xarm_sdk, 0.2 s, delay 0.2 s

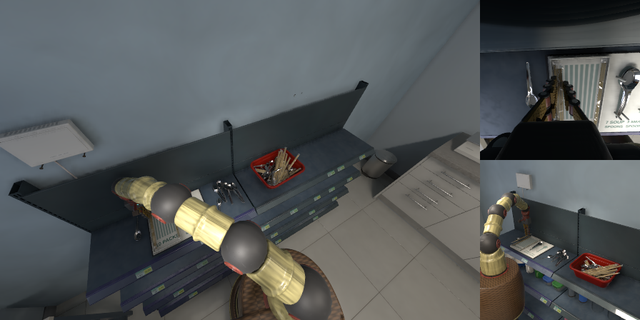R 529 612 65, -1 0 -100, 28 -96 -1, 12. Base. Camera 56 186 956, 65 -14 -75, -20 -98 1
arm.set_servo_cartesian([529.1, 612.3, 65.0, -179.6, 0.7, 16.3])
arm.set_gripper_position(75)
base.move(0.0, 0.0, 0.0)

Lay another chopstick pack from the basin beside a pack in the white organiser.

arm.set_servo_cartesian([529.7, 610.8, 63.7, -177.0, 0.5, 16.3])
arm.set_gripper_position(0)
base.move(0.0, -0.2, 0.0)
